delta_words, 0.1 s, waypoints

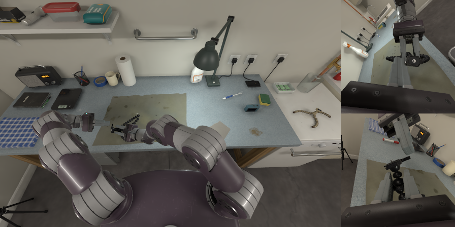R -312 736 407, -90 26 35, 16 -55 82, 26. L -358 683 418, 94 32 11, -19 77 -61, 0. Camera 844, 0 81 58, 100 0 0

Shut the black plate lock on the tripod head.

R right 1 near 1 tipaway 0 close 26 L right 8 down 4 away 2 tipaway 0
